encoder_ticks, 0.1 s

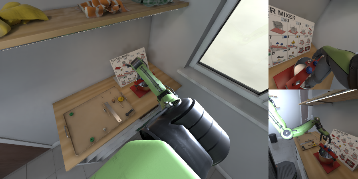R joints 20 37 94 -97 60, 512 -481 213, -1 -5 -100, 37 -93 4, 78, tips 15 0 124, 24 91 125, 6 95 125, -10 40 66. Torso joints 819. Base. Head -41 53. Camera 107 -49 766, 46 -40 -80, -65 -76 0
2273,2466,3114,944,2730,78,15,0,124,24,91,125,6,95,125,-10,40,66,819,0,0,2048,1583,2647

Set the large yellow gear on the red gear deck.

2265,2444,3184,946,2652,56,15,13,124,24,79,125,6,83,125,-10,40,65,819,0,0,2048,1584,2647
